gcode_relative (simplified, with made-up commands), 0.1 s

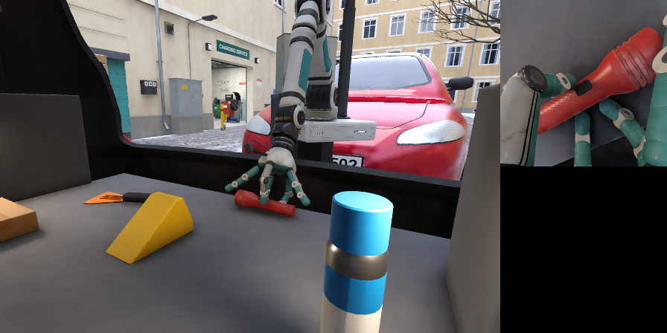R 484 -372 23, 39 -38 -84, -60 59 -54, 37, tips 0 -27 147, 109 -35 132, 16 20 145, -17 20 145, -110 -36 132. Camera 1117 -592 277, -94 25 -23, 26 97 0

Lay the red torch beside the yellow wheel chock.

G91 G1 X0.2 Y-0.1 Z-0.6 A0.0 B0.0 C0.0 S34.9
M100 (thumb) 0.0 -3.6 1.0
M100 (middle) -1.7 -1.3 -0.1
M100 (ring) 0.9 -1.2 0.0
